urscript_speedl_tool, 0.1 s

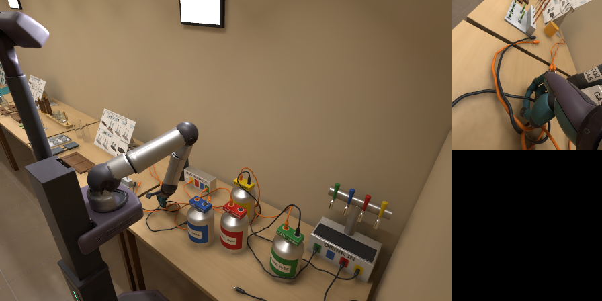R -340 1007 1153, 0 100 0, -55 0 84, 0, tips 18 37 106, 19 53 107, 7 45 63, -10 42 56, -22 41 51. Base. Camera 1809, 1 49 87, 100 -1 0

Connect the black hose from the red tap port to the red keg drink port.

speedl(in_tool([-0.130, 0.024, -0.114, 0.03, -0.02, 0.13]), a=5)
rq_move(255)
set_thumb([0.000, 0.000, 0.000])
set_index([0.000, 0.000, 0.000])
set_middle([0.000, 0.000, 0.000])
set_ring([0.000, 0.000, 0.000])
set_little([0.000, 0.000, 0.000])
set_base([0.000, 0.000, 0.00])
